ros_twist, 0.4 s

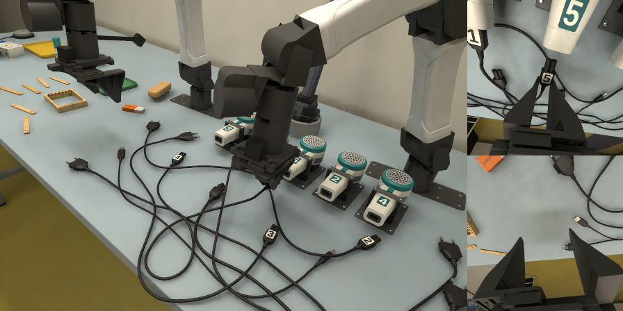R 330 -362 959, 7 0 -100, 1 100 0, 75. L 314 71 900, 11 -1 -99, 4 100 0, 19. Camera 755 257 1269, -71 -44 -55, -56 83 6

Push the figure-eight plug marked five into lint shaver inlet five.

right_twist: {linear: {x: 0.000, y: 0.000, z: 0.000}, angular: {x: 0.00, y: 0.00, z: 0.00}}
right_gripper: {position: 0.075}
left_twist: {linear: {x: -0.010, y: 0.004, z: -0.004}, angular: {x: 0.01, y: 0.02, z: -0.01}}
left_gripper: {position: 0.009}
